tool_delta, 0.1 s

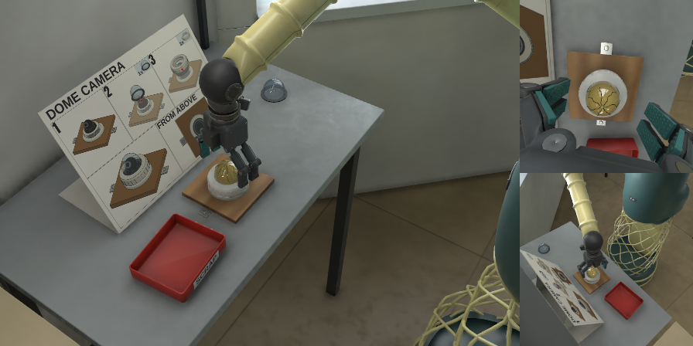R -80 941 909, 0 100 0, 68 -1 -73, 112. Camera 1017, -1 73 69, 100 1 0

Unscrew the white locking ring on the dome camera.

R500500503500500504500
